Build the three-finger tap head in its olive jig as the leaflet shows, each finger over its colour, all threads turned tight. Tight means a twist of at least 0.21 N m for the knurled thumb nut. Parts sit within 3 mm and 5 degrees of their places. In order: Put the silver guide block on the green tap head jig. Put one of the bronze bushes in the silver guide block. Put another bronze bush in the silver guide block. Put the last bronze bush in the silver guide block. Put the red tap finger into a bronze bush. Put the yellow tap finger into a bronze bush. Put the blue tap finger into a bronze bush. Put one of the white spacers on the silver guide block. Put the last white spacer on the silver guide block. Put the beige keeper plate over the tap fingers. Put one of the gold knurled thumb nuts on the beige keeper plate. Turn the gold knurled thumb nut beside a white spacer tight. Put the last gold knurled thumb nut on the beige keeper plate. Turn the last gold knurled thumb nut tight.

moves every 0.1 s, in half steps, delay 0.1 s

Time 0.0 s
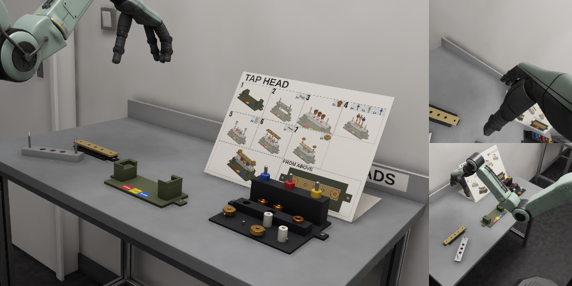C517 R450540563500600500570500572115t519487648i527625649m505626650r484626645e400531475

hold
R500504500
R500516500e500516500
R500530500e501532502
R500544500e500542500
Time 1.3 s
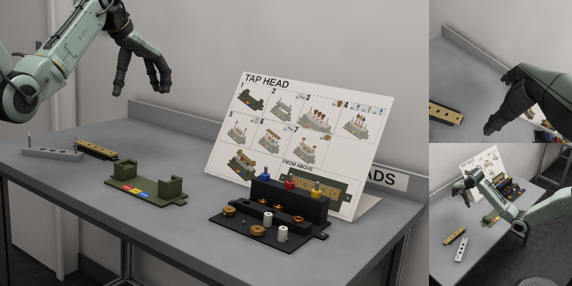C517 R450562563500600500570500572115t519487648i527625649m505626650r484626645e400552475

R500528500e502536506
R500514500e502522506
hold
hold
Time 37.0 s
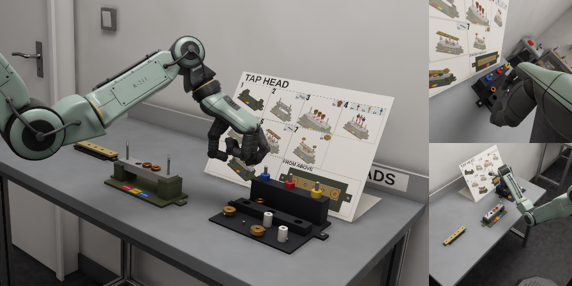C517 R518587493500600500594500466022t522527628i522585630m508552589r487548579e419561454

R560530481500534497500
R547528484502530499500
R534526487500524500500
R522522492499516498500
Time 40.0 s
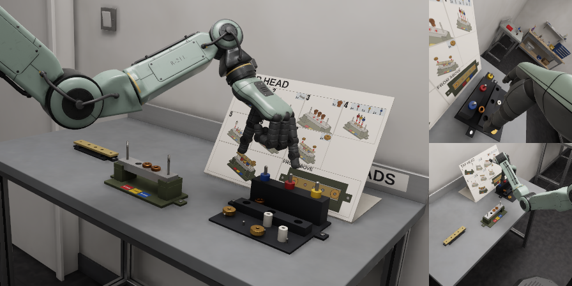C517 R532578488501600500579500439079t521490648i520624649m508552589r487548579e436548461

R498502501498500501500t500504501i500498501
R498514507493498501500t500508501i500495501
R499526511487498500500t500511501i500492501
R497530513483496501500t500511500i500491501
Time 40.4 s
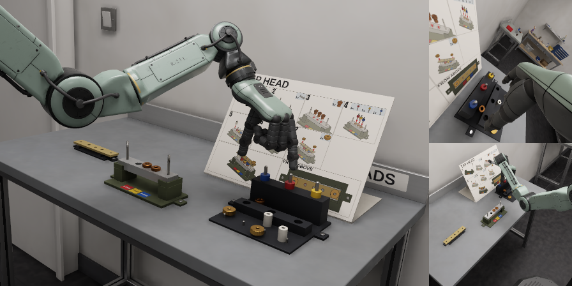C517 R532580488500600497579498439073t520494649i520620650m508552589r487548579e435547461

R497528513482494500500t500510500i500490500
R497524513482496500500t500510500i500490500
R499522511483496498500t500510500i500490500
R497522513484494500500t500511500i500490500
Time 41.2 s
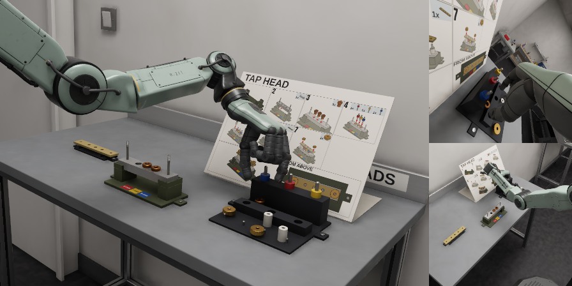C517 R531591492501595470583483447034t520520649i520593650m508552589r487548579e435543469

R498518507490496501500t500502500i500495500
R498510504t500503500i500496500
Rt500502499i500495499
R500500500t500509498i501490498m500500498r500501498
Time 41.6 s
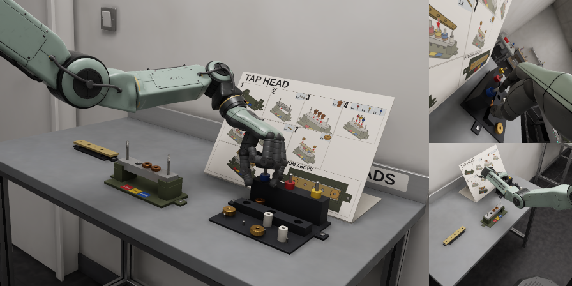C517 R531594494501593464584480450025t520525649i520587650m508552589r487548579e435541472

R500500500t499500500i500499500m500500501r500500501
Rt500503500i500497500m500501500r500500499
R503500503500502503500t500497501i499504501m500501501r500500501
R504500507498502507500
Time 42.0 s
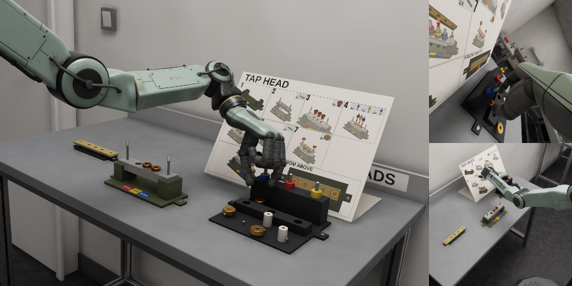C517 R531595494501593464584480450018t520530648i520582650m508552589r487548579e435541472

R504500507r500500501
R502502506498500504500
hold
R501498502
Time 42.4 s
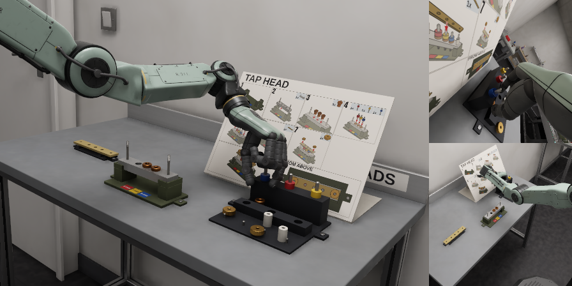C517 R532595495497593463585483450022t520528649i520584650m508553589r487548580e438536475

hold
hold
R501490494507502499500
R498480488513504500500
R497472484519506497500
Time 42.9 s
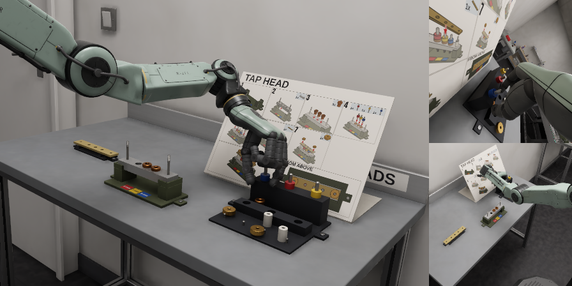C517 R532594495497594465584484449022t520528649i520584650m508553589r487548580e438537474

R497468484525506495500
R499468483527506495500
R499472483526506497500
R500474484523506496500
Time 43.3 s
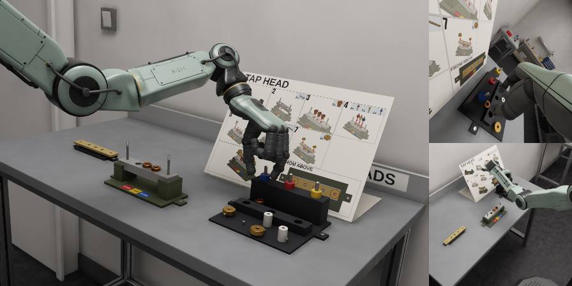C517 R531588492498598482582491443022t520528649i520584650m508553589r487548580e435544467

R498476486520506499500
R498478488516504500500
R497482490512504498500
R499488496
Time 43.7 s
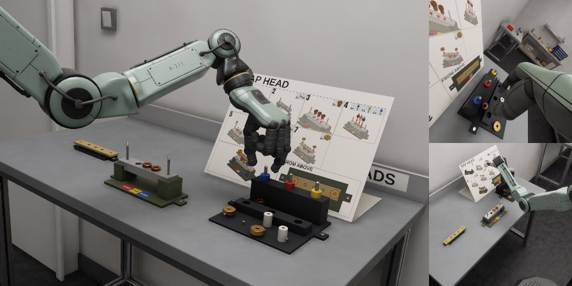C517 R531583490500600497579498439022t520528649i520584650m508553589r487548580e434548462

hold
hold
hold
hold
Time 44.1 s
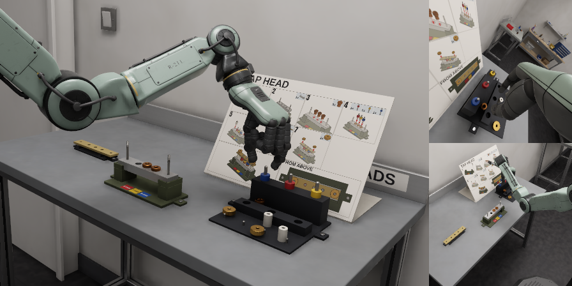C517 R531581489500600500579500438022t520528649i520584650m508553589r487548580e434549461

Rt500496501i500506501
Rt500484502i499519502
Rt500474501i499527500
Rt500467498i500532497
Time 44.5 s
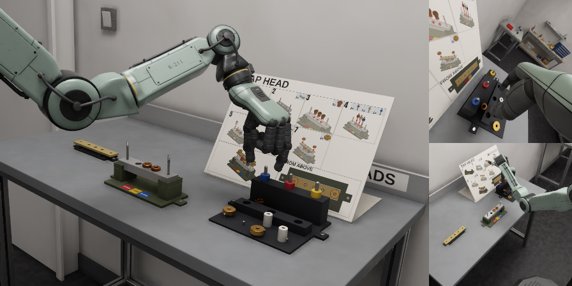C517 R531581489500600500579500438039t519517651i519598652m508553589r487548580e434549461

Rt500476497
Rt500486497
hold
hold
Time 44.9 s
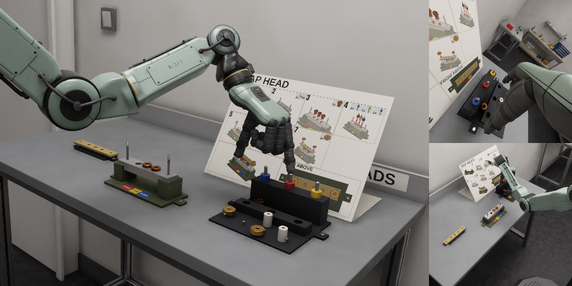C517 R531581489500600500579500438080t519489648i519623649m508553589r487548580e434549461

hold
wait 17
R500516500t500508501i500497501
R500534500501500502500t500511501i500493501
R499542498t500512501i500490501
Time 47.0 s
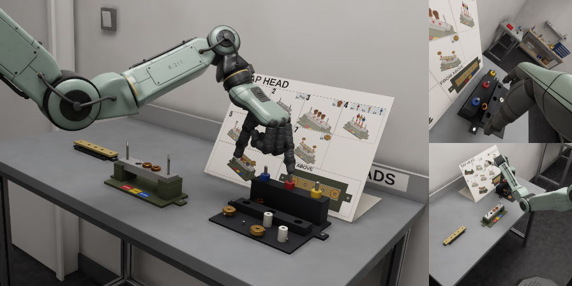C517 R531582489500600500579500438080t519489648i519623649m508553589r487548580e434549461

R499542498t500511500i500490500
R500542500t500511500i500491500
R500540500t500510499i500491500
R500532500t500510494i500490495
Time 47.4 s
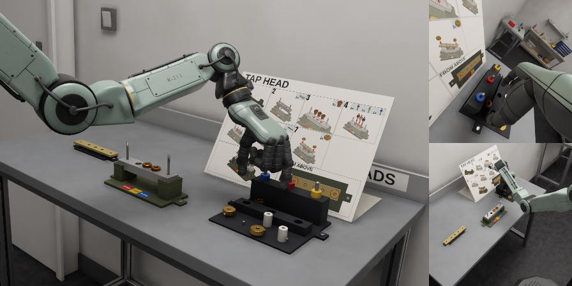C517 R531591489499600501579501438057t520505649i519609650m508553589r487548580e433550460

R500522500t501511486i500490490
R500510500t502510483i501491486
Rt501506487i502492485
Rt501506493i502491490
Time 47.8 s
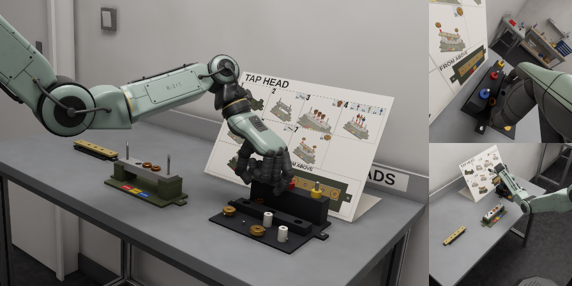C517 R531597489500600501579501438035t521520635i520595640m508553589r487548580e432551459

Rt501506498i501496496
Rt501503499i501497499
Ri500498500
hold
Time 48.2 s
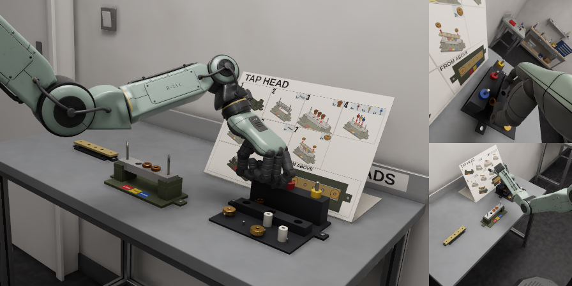C517 R531597489500600501579501438024t522527629i522587630m508553589r487548580e432551459

R500502500t500503500i500497500
R500514500500498500500t500504500i501495500
R500530500t500504500
R500540500499500498500t500503500
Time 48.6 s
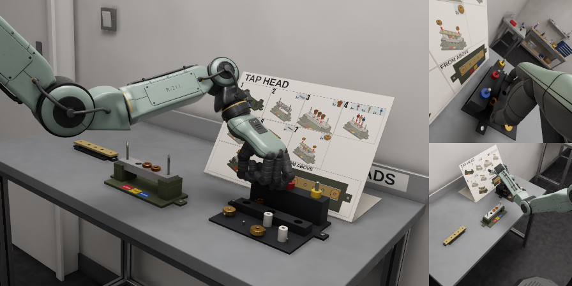C517 R531599489500600501579501439019t523529629i523582630m508553589r487548580e432551459

R500540500t500501499i500498499
R498532501t500498500i499500500
R498520501t500499500
Rt500503499i500497499m500499499r500500499
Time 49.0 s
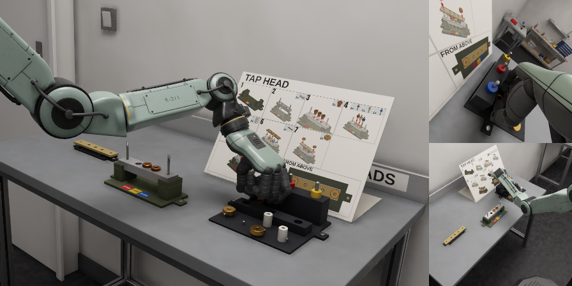C517 R531606489500600500579500439017t523531628i523580630m508553589r487548580e431552459

Rt500501500i500500501m500500501r500499500
Rt500501500i500499500m500500501r500499500
Ri500502501r500500501
Rt500501500i500498500
Rt500504500i501495500
Rt500504500
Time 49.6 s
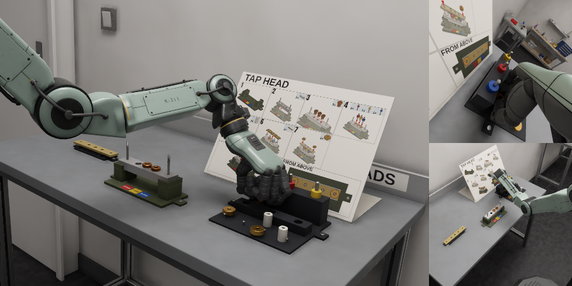C517 R531607489500600500579500439015t523532628i523580631m508553590r487548580e431552459

R502500499t500504500i501495500
Ri500495500
Rt499502500i500495500
Rt500498500i500499500
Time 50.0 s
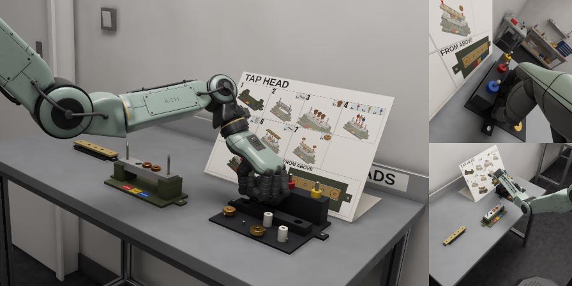C517 R531607489500600500579500439007t523537628i524573631m508553590r487548580e431552459

Rt500503499i501497498m500500498r500500498
Rt501507497i501494496m500499496r500500496
Rt501509496i502491495
Rm500500496r500500496
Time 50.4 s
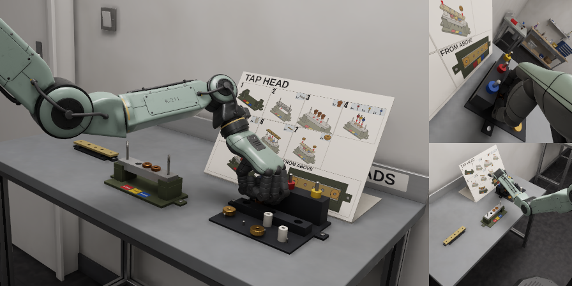C517 R531607489500600500579500439007t522536629i524572631m508553588r487548578e431552459

Rt501511495i502489495m500500496r500500497
Rm500500496r500500497
Rm500500496r500500497
Rm500500496r500501497
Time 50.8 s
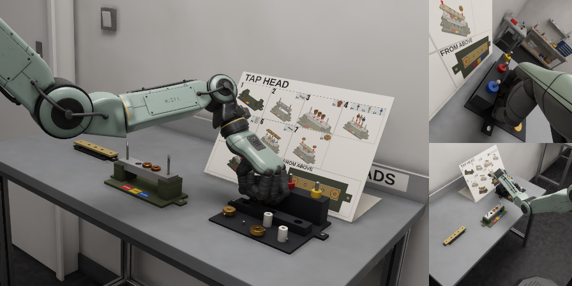C517 R531607489500600500579500439007t523536629i524572631m508552583r487548574e431552459

Rm500500496r500501497
R498496501
R498492501m500501498r500501497
R500488500
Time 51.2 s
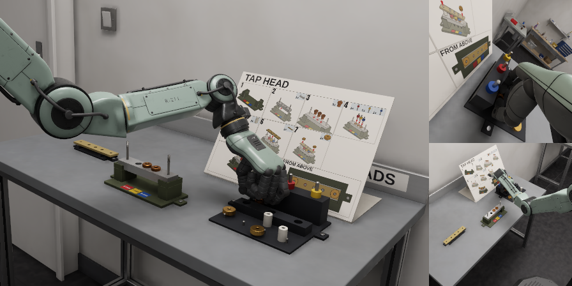C517 R531607489500600500579500439007t523536629i524572631m508552578r487549570e431552459

R500484500
R500480500m500501499r500502499
R500480500
R500476500
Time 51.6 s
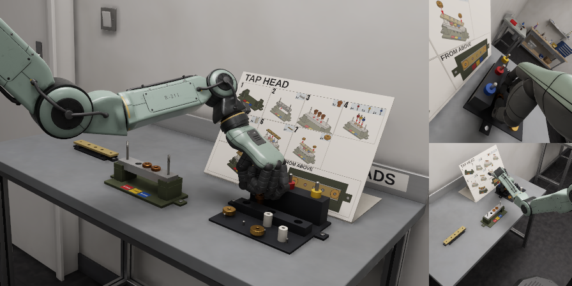C517 R531604489500600500579500439007t523536629i524572631m508553576r487551568e431552459

R496470501500496500500
R480464507501486502500
R462458514501476502500
R446458519500470500500
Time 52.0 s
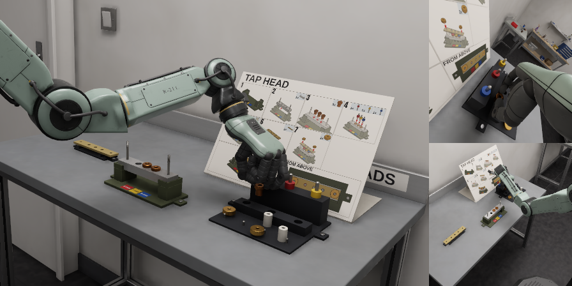C517 R529597490500600501582500443008t523536629i524572631m508554576r487552567e430553458

R437464524498466501500
R431472526498464501500
R429476528500464500500
R426482527501464502500
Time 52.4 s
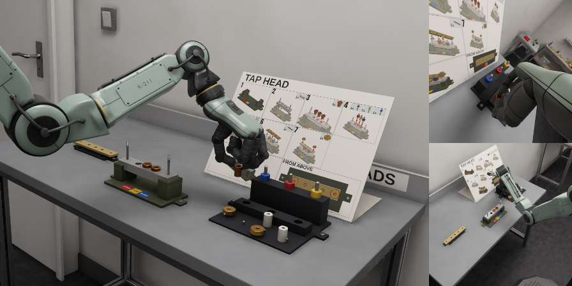C517 R516589495500600500594500465008t523536629i524572631m508554576r487552567e419561455

R426484527500464503500
R425488529498464501500
R425492529501464502500
R425494529501464502500
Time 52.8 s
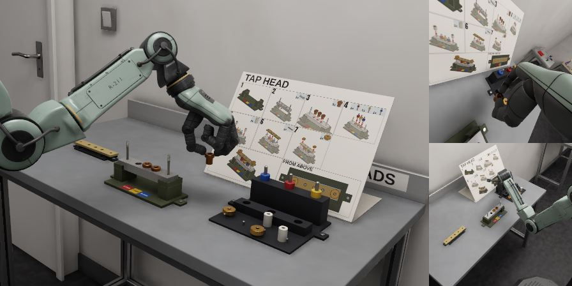C517 R500585501501600500600499492008t523536629i524572631m508554576r487552567e409567451

R425496529500464503500
R425500529500466503500
R425502529501466502500
R426504527501464502500
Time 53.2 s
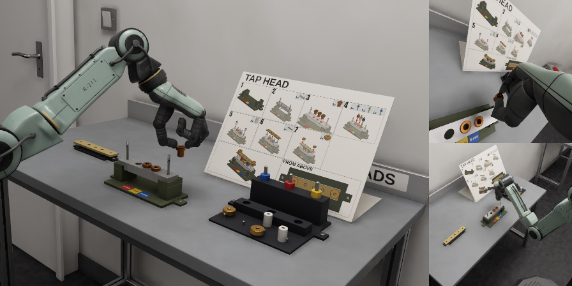C517 R483584507500600500598500519008t523536629i524572631m508554576r487552567e400571447

R429508528500464503500
R435514525500466503500
R441518523501468502500
R453520518501472502500
